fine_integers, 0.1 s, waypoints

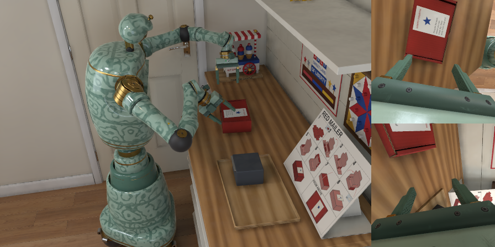R 497 -188 153, 71 -1 -71, 70 -4 71, 80. L 551 101 181, -2 -34 -94, -100 6 0, 89. Base. Camera 288 -1695 1072, 1 85 -53, 99 -6 -8
49677,-18770,15261,18008,17195,7374,8018,55075,10054,18135,19605,-20879,3448,8948,0,0,0

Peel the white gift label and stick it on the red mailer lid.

done
